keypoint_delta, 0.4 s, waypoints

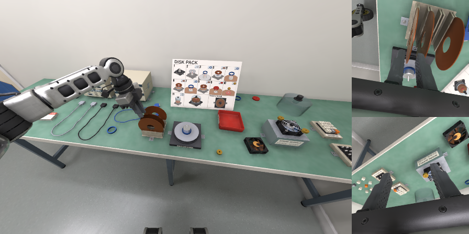R 513 229 113, 14 95 26, -88 -1 48, 64. L -154 364 382, 29 96 -4, 15 0 99, 18. Base. Head 0 46. Camera 534, 0 71 70, 100 0 0

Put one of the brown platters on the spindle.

R500501503500499498500500498 L499501501500499499500499499 B501500502
